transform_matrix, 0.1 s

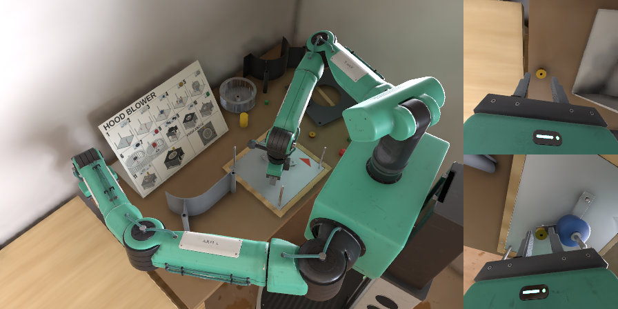R 364 -105 36, 0 0 -100, 34 -94 0, 33. L 784 280 50, 0 0 -100, -30 -95 0, 44. Base. Camera 52 632 1277, 32 -48 -81, -83 -55 0
right matrix: 0.940 0.341 0.004 0.364 0.341 -0.940 0.005 -0.105 0.005 -0.003 -1.000 0.036; gripper: 0.033
left matrix: 0.954 -0.301 0.002 0.784 -0.301 -0.954 -0.002 0.280 0.002 0.001 -1.000 0.050; gripper: 0.044
base: 0.000 0.000 0.000

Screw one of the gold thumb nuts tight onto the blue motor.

right matrix: 0.689 0.725 0.001 0.364 0.725 -0.689 0.006 -0.105 0.005 -0.003 -1.000 0.037
left matrix: 0.954 -0.301 0.002 0.784 -0.301 -0.954 -0.001 0.280 0.002 0.000 -1.000 0.050
